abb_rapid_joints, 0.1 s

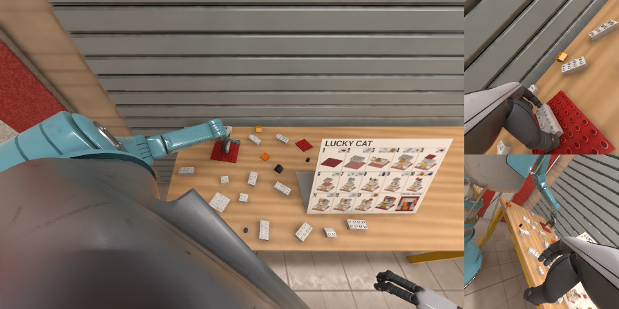R joints 4 50 -11 114 88 -70 -59, 343 -230 151, 3 17 -98, 17 97 17, 60, tips 15 10 125, 21 84 126, 4 85 125. L joints 13 45 -21 85 14 -56 59, 470 464 32, 0 0 -100, -81 -58 0, 40, tips 15 -9 125, 15 -82 126, 6 -45 63. Torso joints 371. Base. Head 45 52. Camera 100 53 661, 43 43 -79, 71 -71 0
T_ROB_R: MoveAbsJ [3.5,50.0,-11.2,114.5,88.1,-69.6,-59.4], vmax, fine, tool0;
T_ROB_R: g_MoveTo 59.6;
T_ROB_R: Set_thumb [15.1,9.6,124.6];
T_ROB_R: Set_index [21.2,83.6,125.6];
T_ROB_R: Set_middle [4.1,84.7,125.4];
T_ROB_L: MoveAbsJ [12.9,45.3,-21.3,84.9,14.2,-56.4,59.2], vmax, fine, tool0;
T_ROB_L: g_MoveTo 40.0;
T_ROB_L: Set_thumb [15.1,-8.6,124.5];
T_ROB_L: Set_index [15.4,-82.4,125.6];
T_ROB_L: Set_middle [6.2,-44.7,63.0];
Set_torso [371.5];
Set_base [0.0,0.0,0.0];
Set_head [45.0,52.1];

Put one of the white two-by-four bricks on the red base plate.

T_ROB_R: Set_thumb [14.7,9.4,124.6];
T_ROB_R: Set_index [21.1,83.8,125.7];
T_ROB_R: Set_middle [4.1,84.8,125.4];
T_ROB_L: MoveAbsJ [13.0,45.1,-21.4,85.0,14.0,-56.6,59.3], vmax, fine, tool0;
T_ROB_L: g_MoveTo 24.7;
T_ROB_L: Set_thumb [15.4,-18.3,123.6];
T_ROB_L: Set_index [16.0,-73.1,125.1];
T_ROB_L: Set_middle [6.2,-44.8,63.0];
Set_base [0.0,-0.1,0.0];
